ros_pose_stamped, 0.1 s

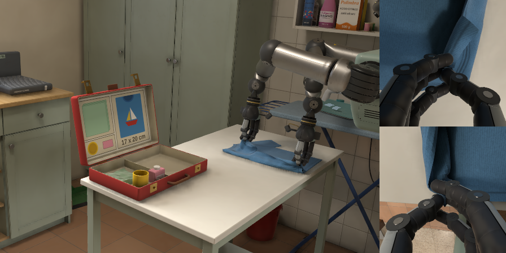R 306 94 50, 0 23 -97, 0 -97 -23, 0, tips 0 -7 145, 23 -5 144, 0 10 149, -23 -7 143. L 584 50 72, 0 18 -98, -1 98 18, 0, tips 0 7 144, 23 3 144, 0 -10 148, -23 5 144. Base. Camera -353 1699 662, 58 -76 -28, -78 -62 6
right_pose: {position: {x: 0.3062, y: 0.0940, z: 0.0502}, orientation: {x: -0.993, y: 0.000, z: -0.002, w: 0.114}}
right_gripper: {position: 0.0000}
right_thumb: {thumb_x: 0.0000, thumb_y: -0.0073, thumb_z: 0.1449}
right_index: {index_x: 0.0230, index_y: -0.0051, index_z: 0.1440}
right_middle: {middle_x: 0.0000, middle_y: 0.0104, middle_z: 0.1485}
right_ring: {ring_x: -0.0230, ring_y: -0.0066, ring_z: 0.1434}
left_pose: {position: {x: 0.5840, y: 0.0496, z: 0.0721}, orientation: {x: -0.006, y: 0.996, z: 0.091, w: 0.002}}
left_gripper: {position: 0.0000}
left_thumb: {thumb_x: 0.0000, thumb_y: 0.0070, thumb_z: 0.1441}
left_index: {index_x: 0.0230, index_y: 0.0034, index_z: 0.1437}
left_middle: {middle_x: 0.0000, middle_y: -0.0100, middle_z: 0.1484}
left_ring: {ring_x: -0.0230, ring_y: 0.0047, ring_z: 0.1438}
base: {forward: 0.0000, left: 0.0000, turn_left: 0.000}

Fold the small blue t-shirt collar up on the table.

right_pose: {position: {x: 0.3056, y: 0.0864, z: 0.0457}, orientation: {x: -0.991, y: 0.000, z: -0.003, w: 0.136}}
right_thumb: {thumb_x: 0.0000, thumb_y: 0.0046, thumb_z: 0.1391}
right_index: {index_x: 0.0230, index_y: -0.0059, index_z: 0.1436}
right_middle: {middle_x: 0.0000, middle_y: -0.0025, middle_z: 0.1436}
right_ring: {ring_x: -0.0230, ring_y: -0.0071, ring_z: 0.1437}
left_pose: {position: {x: 0.5850, y: 0.0326, z: 0.0572}, orientation: {x: -0.006, y: 0.994, z: 0.107, w: 0.004}}
left_thumb: {thumb_x: 0.0000, thumb_y: -0.0033, thumb_z: 0.1390}
left_index: {index_x: 0.0230, index_y: 0.0030, index_z: 0.1435}
left_middle: {middle_x: 0.0000, middle_y: 0.0026, middle_z: 0.1435}
left_ring: {ring_x: -0.0230, ring_y: 0.0046, ring_z: 0.1437}
base: {forward: 0.0000, left: -0.0001, turn_left: 0.000}
